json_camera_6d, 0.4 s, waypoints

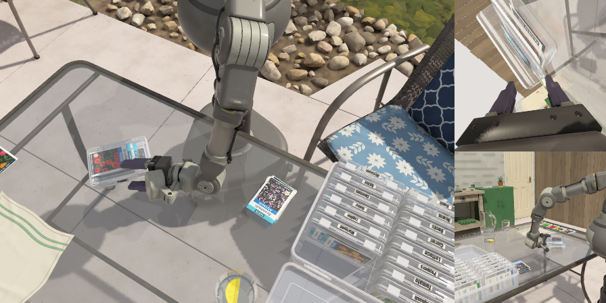R -258 62 972, -96 -1 28, 14 84 52, 60. Camera 905, 0 -55 -84
{"arm": {"position": [-0.258, 0.062, 0.972], "rotation": [0.239, -0.542, 0.805, 0.140, 0.840, 0.524], "gripper": 0.060}}

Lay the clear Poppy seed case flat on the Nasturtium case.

{"arm": {"position": [-0.245, 0.075, 0.934], "rotation": [0.249, -0.538, 0.805, 0.138, 0.842, 0.521], "gripper": 0.060}}
